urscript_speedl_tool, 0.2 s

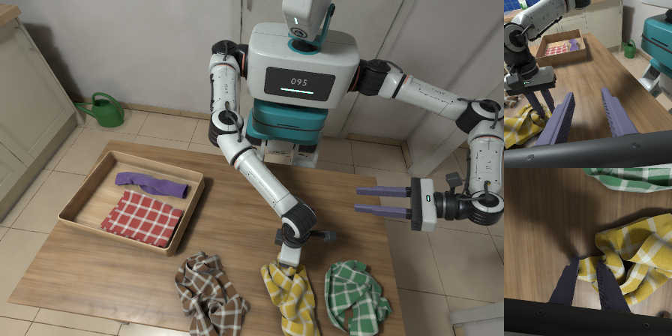R 154 783 241, 6 100 -2, -27 0 -96, 29. L 332 594 346, -85 43 30, 34 0 94, 46. Base. Camera 800, 5 80 59, 100 -6 0

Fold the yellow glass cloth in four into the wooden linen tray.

speedl(in_tool([0.000, 0.000, 0.000, -0.01, 0.03, 0.00]), a=5) # right
rq_move(206) # right
speedl(in_tool([0.000, 0.000, 0.000, 0.00, 0.00, 0.00]), a=5) # left
rq_move(163) # left
set_base([0.000, 0.000, 0.00])
